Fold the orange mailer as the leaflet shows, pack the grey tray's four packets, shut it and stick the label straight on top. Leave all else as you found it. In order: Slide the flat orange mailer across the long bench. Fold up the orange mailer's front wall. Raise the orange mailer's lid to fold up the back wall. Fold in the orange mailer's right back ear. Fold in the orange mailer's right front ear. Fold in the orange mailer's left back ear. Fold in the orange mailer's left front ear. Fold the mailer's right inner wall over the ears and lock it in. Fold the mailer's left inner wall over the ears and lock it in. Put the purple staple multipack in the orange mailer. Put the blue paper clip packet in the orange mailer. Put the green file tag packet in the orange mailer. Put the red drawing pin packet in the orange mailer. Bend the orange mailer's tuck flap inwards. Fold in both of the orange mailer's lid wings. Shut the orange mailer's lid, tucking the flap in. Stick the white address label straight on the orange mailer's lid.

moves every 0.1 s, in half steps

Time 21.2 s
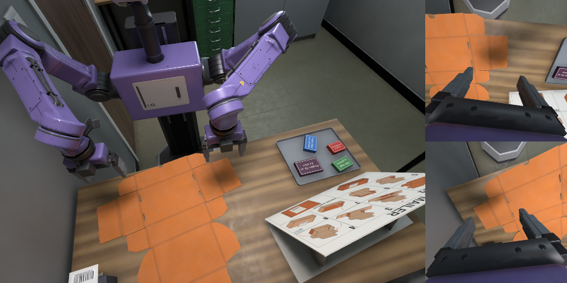C555 R413643323500600500599500516094e363575390 L501643338500600500599500516094e543588411

hold
R500496500 L500496500
R500488500e500488500 L500486500e500488500
R500474500e500474500 L500474500e500474500
R500460500e500458500 L500460500e500458500
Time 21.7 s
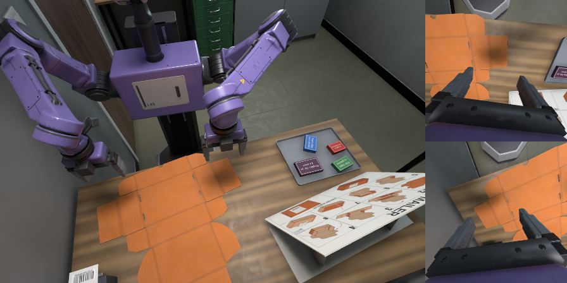C555 R413641323500600500599500516094e363573390 L501640338500600500599500516094e542586411

R498448501e501452502 L498448501e498450501
R500440500e501448502 L498438501e497446503
R500440500e501448502 L500440500e497446503
R500444500e500450500 L500446500e498448501
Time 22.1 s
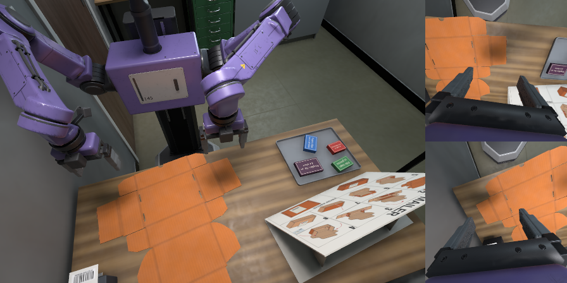C555 R413630323500600500599500516094e364564390 L500630338500600500599500516094e542576411

R500450500e500450500 L500450500e500450500
R500450500e500450500 L500450500e500452500
R500454500e500450500 L500454500e502452499
R498454501e500450500 L500454500e502452499
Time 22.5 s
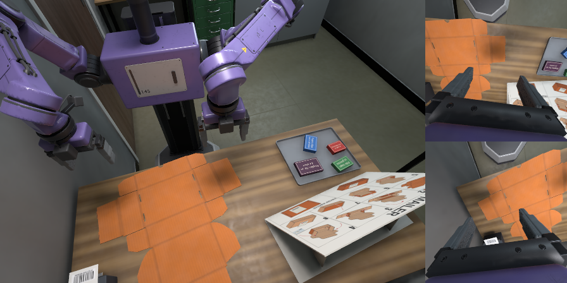C555 R413622323500600500599500516094e364555390 L500622338500600500599500516094e542567411

R501450502e500450500 L500450500e500450500
R500450500e500450500 L500448500e500450500
R500448500e500450500 L500448500e500450500
R500452500e500450500 L500452500e500450500
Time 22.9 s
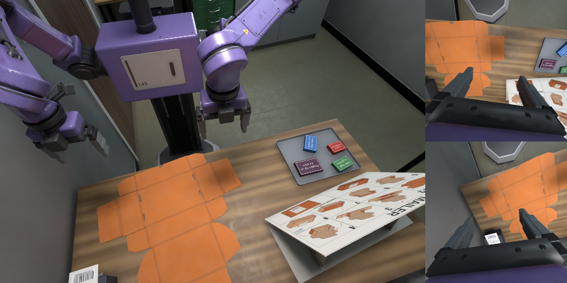C555 R413612323500600500599500516094e364546390 L500612338500600500599500516094e542558411

R500452500e500450500 L500452500e501450502
R500452500e500450500 L501452502e501450502
R500456500e499452498 L501456502e503452500
R500468500e497456497 L500468500e504460499
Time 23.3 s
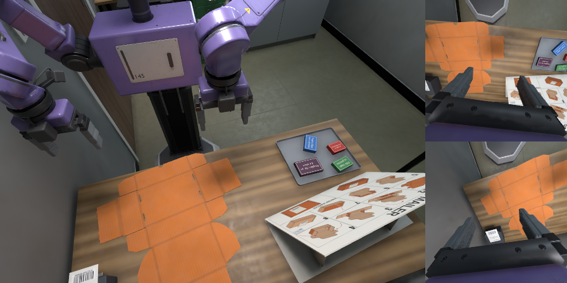C555 R413604323500600500599500516094e364537390 L501604338500600500599500516094e542549411

R501482502e497472497 L500482500
R500494500e499488498
hold
hold
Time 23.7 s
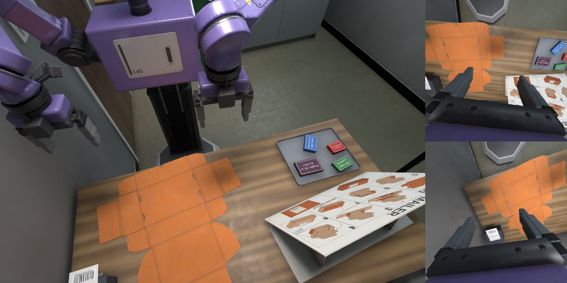C555 R413601323500600500599500516094e363533390 L501601338500600500599500516094e543546411

hold
L498498501
B499500504
B496500513
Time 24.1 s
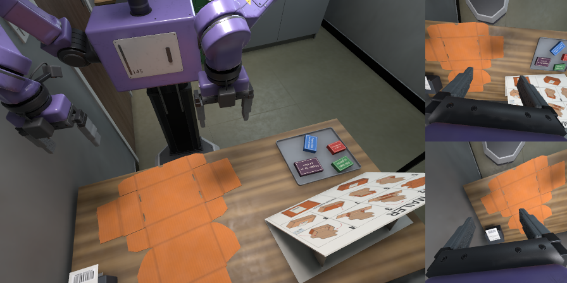C555 R414601323500600500599500516094e363533390 L501601339500600500599500516094e543546411

B491500525
B487500537
L504498507 B483499548
R504496505 B480499557
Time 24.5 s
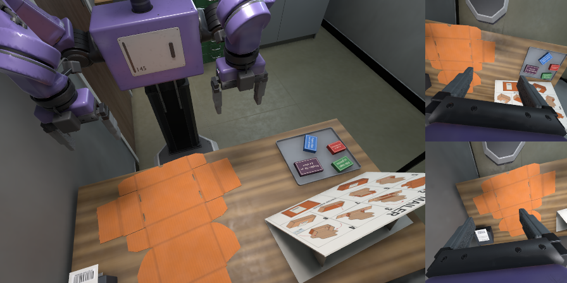C555 R424601326500600500597500526094e369533388 L510601350500600500597500526094e545546427

B477499564
L501498502 B475498570
B473498577
R500498503 B472498579
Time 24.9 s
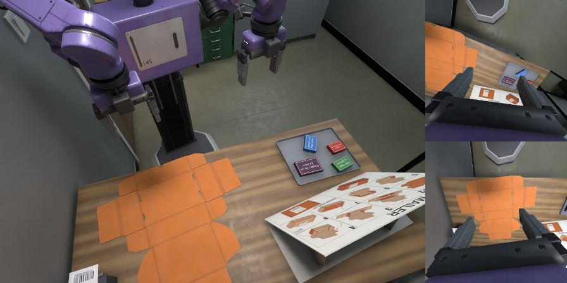C555 R450601338500600500588500547094e380533385 L528601382500600500588500547094e544546460

B471498579
B471498579
B472498577
B474498573
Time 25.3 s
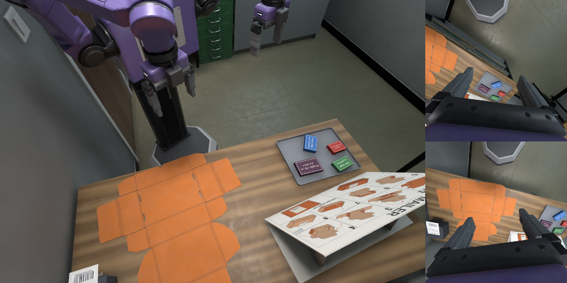C555 R472601356500600500575500566094e392533385 L537601417500600500575500566094e535546496

B477498567
B479499559
B482499549
B486499540
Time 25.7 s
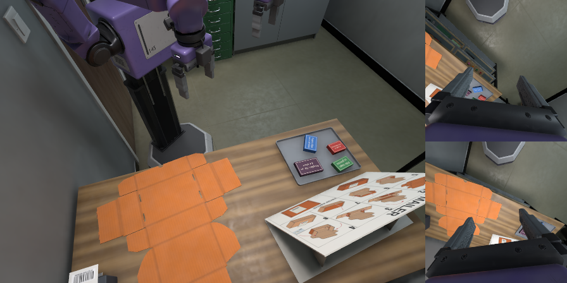C555 R483601370500600500564500577094e402533388 L539601440500600500564500577094e522546522

R497502497 L497500497 B490499529
R499502496 B494499517
R499502496 L501502494 B498500508
B504500509
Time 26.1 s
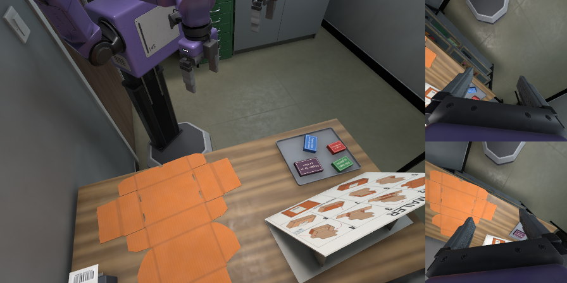C555 R487601376500600500559500581094e405533388 L538601449500600500559500581094e517546530

L501500494 B511500518
B519500531
L507502502 B525501544
R508502501 B531501555
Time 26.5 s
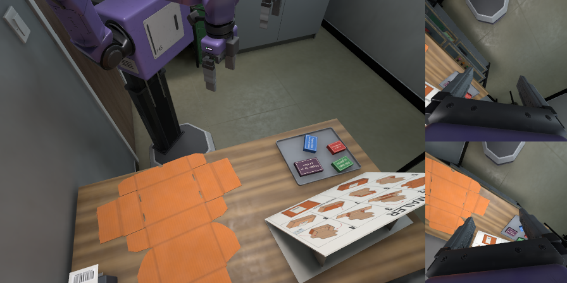C555 R503601378500600500551500586094e418533384 L548601456500600500551500586094e519546533

B537502562
R504500502 B541502569
R503500500 B544503576
L501500502 B546503579
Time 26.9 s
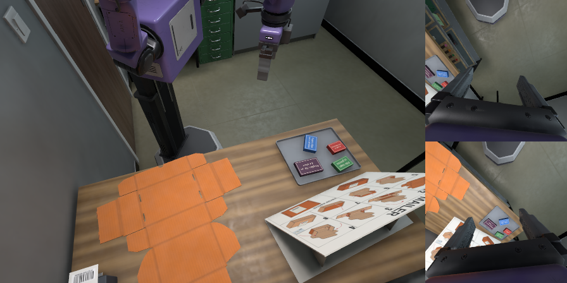C555 R538601389500600500532500595094e451533377 L565601474500600500532500595094e521546544

B548504581
B548504582
B548504580
B545503575
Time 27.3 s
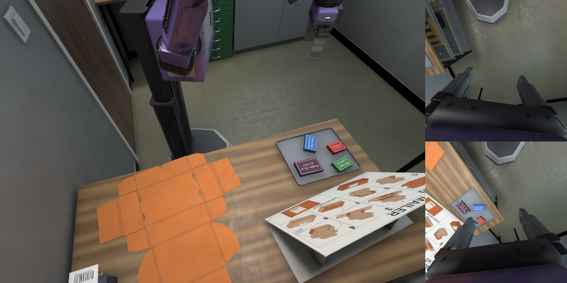C555 R574601411500600500509500600094e492533379 L580601499500600500509500600094e520546557

B542503570
B538503564
B534502555
B527502544
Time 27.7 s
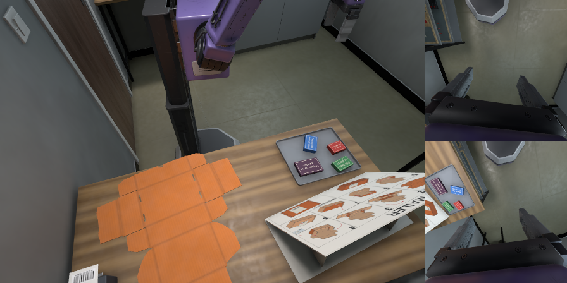C555 R597601432500600500491500600094e524533386 L588601521500600500491500600094e518546567

B521501534
R495498497 L496498495 B514501523
B507501510
R495498494 L498498494 B502501500
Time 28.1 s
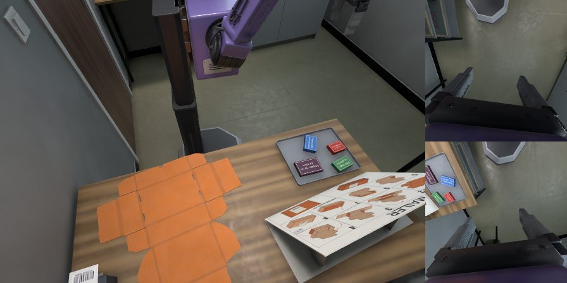C555 R604601440500600500486500599094e536533391 L589601528500600500486500599094e517546570

B500501493
B500501486
B500501479
B500501472
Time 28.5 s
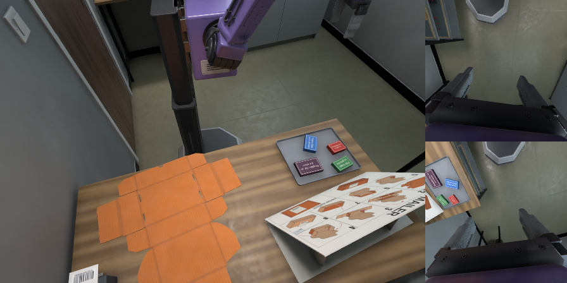C555 R602601434500600500490500600094e533533389 L592601522500600500490500600094e521546569

L502500499 B501501467
B501501461
R497500497 B501501454
B501501448
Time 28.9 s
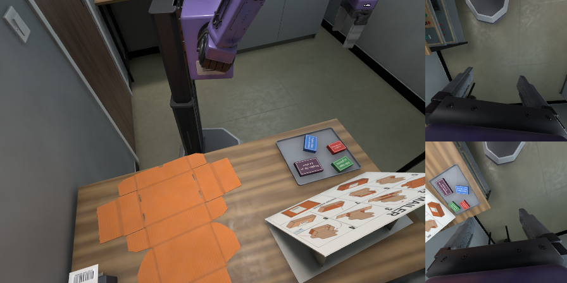C555 R598601419500600500502500600094e525533383 L598601508500600500502500600094e533546563

L500500497 B502501444
B502501439
B502501433
B502501429
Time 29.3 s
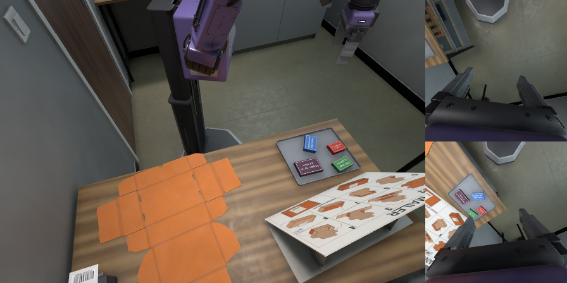C555 R590601401500600500518500598094e510533376 L605601488500600500518500598094e550546552

B502501426
R499500498 B502501422
R499500498 B502501419
B503501417
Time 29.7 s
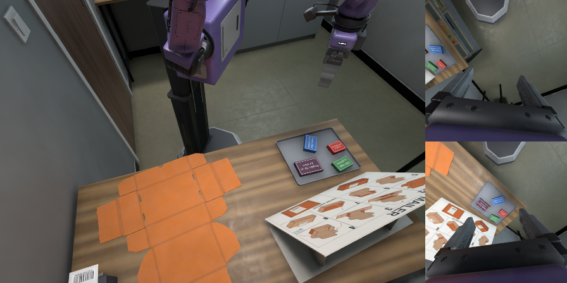C555 R570601375500600500543500590094e490533372 L607601456500600500543500590094e569546534

L499498498 B503501415
B503501412
B503501411
R497498500 B503501411
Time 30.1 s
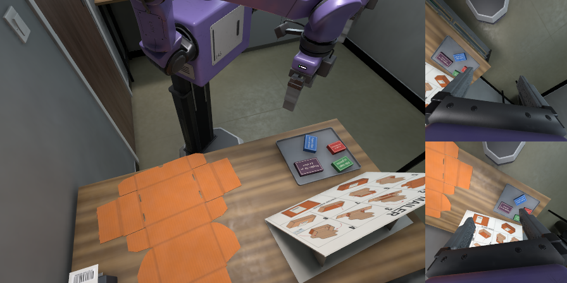C555 R546601355500600500564500577094e467533372 L602601424500600500564500577094e584546509

B503501411
B503501412
B503501414
B503501415
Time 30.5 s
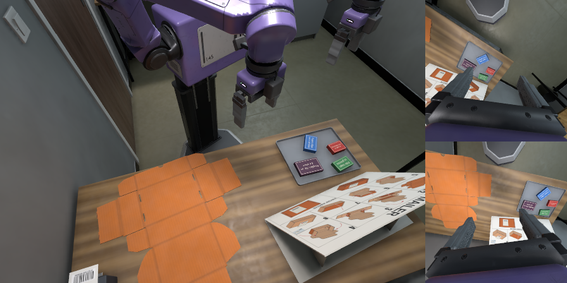C555 R516601341500600500581500558094e445533378 L588601394500600500581500558094e593546481

B503501417
B503501419
B503501423
B503501427
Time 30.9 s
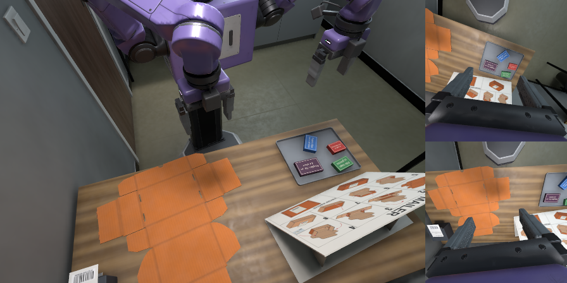C555 R488601336500600500593500538094e426533389 L570601371500600500593500538094e594546454

L501500502 B503502431
B503502435
R501500502 B503502440
B503502445
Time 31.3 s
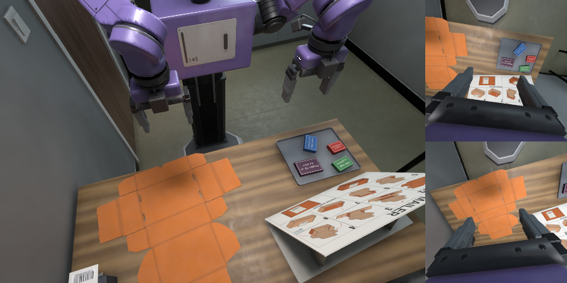C555 R464601337500600500598500520094e413533400 L551601356500600500598500520094e591546433

L501500502 B502502451
B502502457
B502502463
R503498500 B502502469
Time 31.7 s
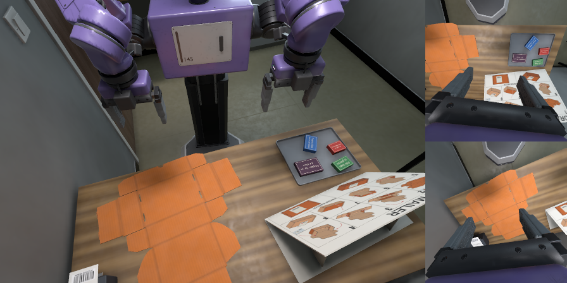C555 R449601340500600500600500508094e406533409 L538601348500600500600500508094e586546418

B501502475
B501502483
R503500500 L503500503 B500502490
hold
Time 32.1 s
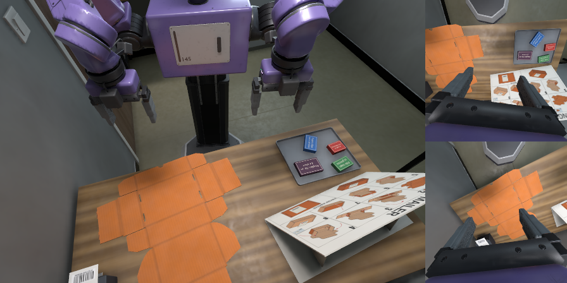C555 R444601341500600500600500503094e403533413 L533601345500600500600500503094e584546412

hold
hold
hold
L499500498
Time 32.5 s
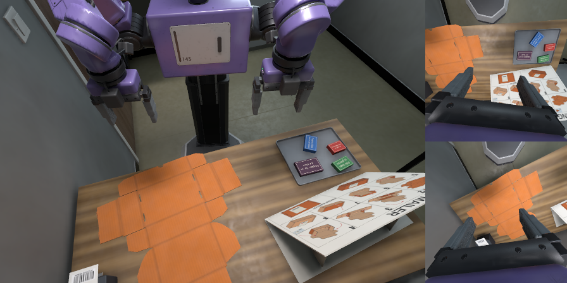C555 R445601341500600500600500503094e404533413 L533601345500600500600500503094e584546412

hold
hold
hold
B500500500
R500504497500498500500
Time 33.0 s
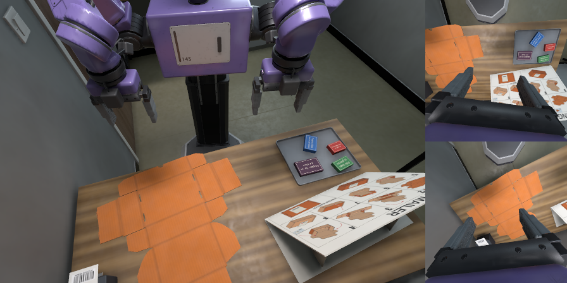C555 R444601341500600500600500503094e404533413 L533601345500600500600500503094e584546412

R505512491499494498500e491508486
R509524480497488497500e483518473
R513536469495482494500e473530458
R518550456492476491500e465544446
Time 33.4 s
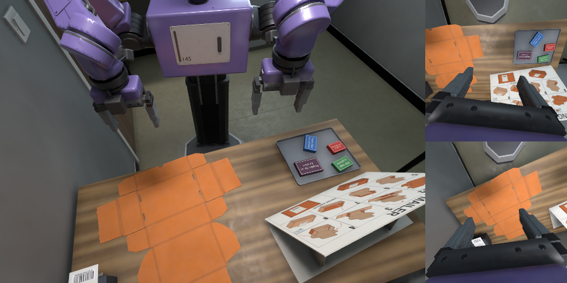C555 R446605338502600499600498510094e401536409 L533601345500600500600500503094e584546412

R521560447490472488500e458558436
R522568435487470485500e451572432
R517574426482470481500e444586432
R510578419476472478500e438600437
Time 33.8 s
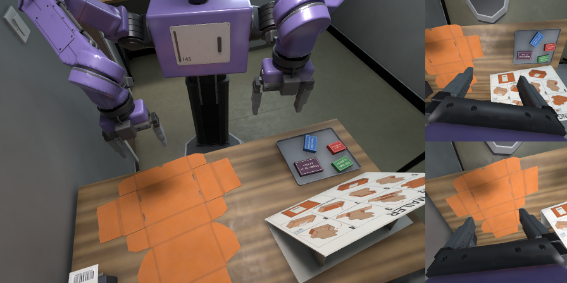C555 R450616327511599493596491528094e393548397 L533601345500600500600500503094e584546412

R497578412472478476500e434610448
R480578407469484479500e433618460
R459578407466490481500e433620475
R437578409464494485500e434616492
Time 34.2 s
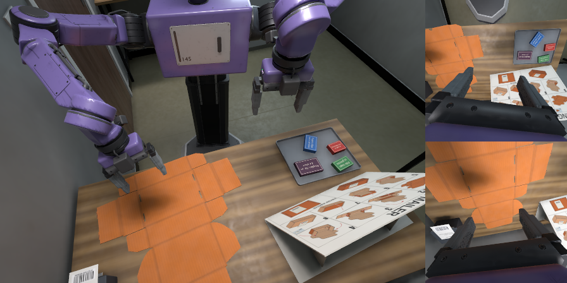C555 R448631311526594478590485541094e382568388 L533601345500600500600500503094e584546412

R417576416465500490500e439614504
R400572427466504497500e445602515
R392568439470508501500e449588527
R392560452473508505500e456574531
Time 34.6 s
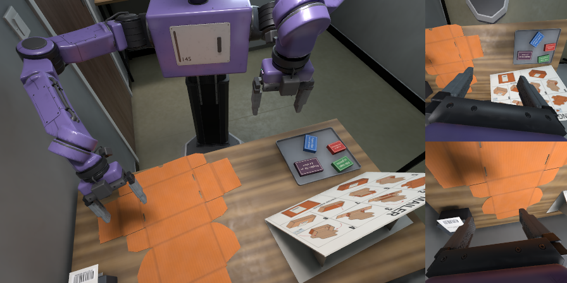C555 R431644296529587460590490543094e372587390 L533601345500600500600500503094e584546412

R400552464477508506500e465560529
R416540476482506507500e474542525
R439528486488504507500e481526521
R465514492e490514510
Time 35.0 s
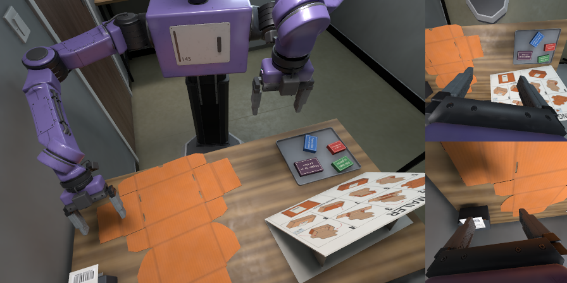C555 R415652291524583449591498540094e367596394 L533601345500600500600500503094e584546412

R485506497497502503500
hold
hold
L481534490495522494460
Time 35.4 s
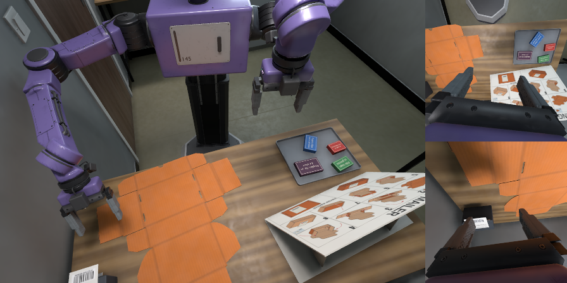C555 R414653291523582448592500540094e366597395 L533601345500600500600500503094e584546412

L461568481491544486460
L446596475489560481460e474526444
L443598472486562480460e470530442
L443598472486562480460e469532440
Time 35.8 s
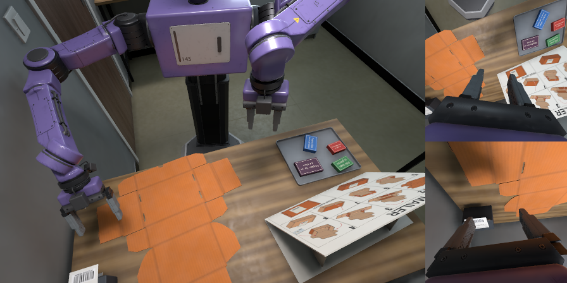C555 R413653291523582448592500540094e366597395 L526613342508600494597491478051e580549404

L444596473486562480464e463532443
L443598475486564480500e460536442
L443598472486564483500e458542444
L439598470486564483500e455544446
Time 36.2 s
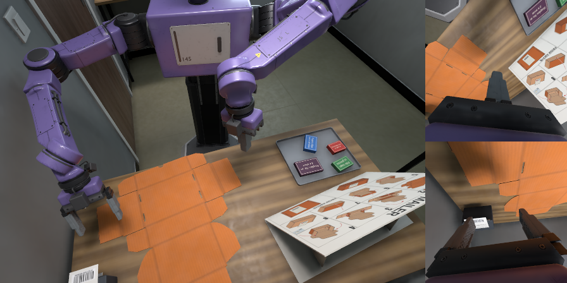C555 R414653291523582448592500540094e366597395 L515633336516597480576475440000e572556393

L439598470487562482500e453548446
L440596472486562480500e449552448
L444590473486560483500e453552456
L459562482490542488500e469536471
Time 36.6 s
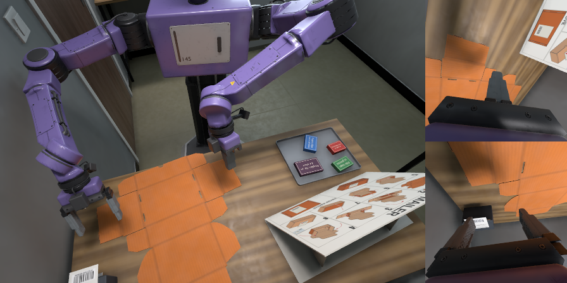C555 R414653291523582448592500540094e366597395 L506648331518593468549464421000e563565383

hold
L496506498497506500500
hold
hold
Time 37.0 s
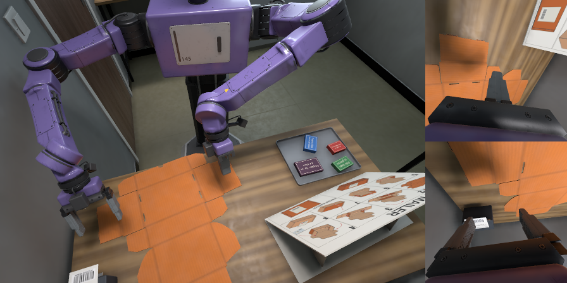C555 R414653291523582448592500540094e366597395 L502654330516591463536459416000e562567382

hold
Le515528493
Le530558486
Le540580482
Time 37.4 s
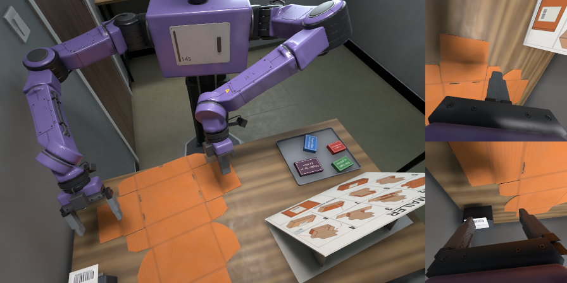C555 R413653291523582448592500540094e366597395 L502654330516591463536459416000e564571381

Le536588483
L502500499e531590487
Le524590491
Le516590494
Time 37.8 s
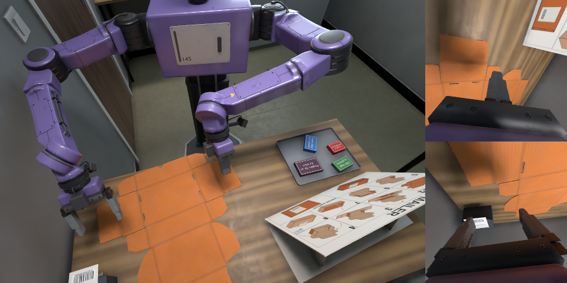C555 R414653291523582448592500540094e366597395 L502654330516592463536460416000e570587378

Le512570498
hold
L502500499
hold
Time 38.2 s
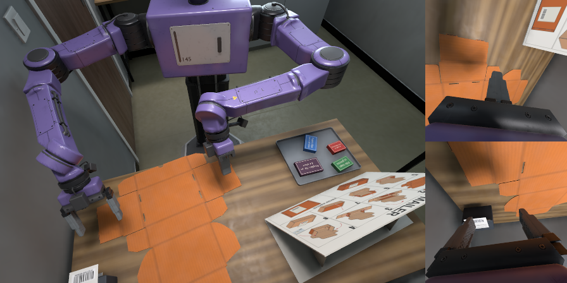C555 R414653291523582448592500540094e366597395 L502654329516591463536459416000e572596378

hold
R504532486500500500460 L504532486
R508564472501500502460 L510564471e494540499
R512590461501502502460 L514588460e492556499
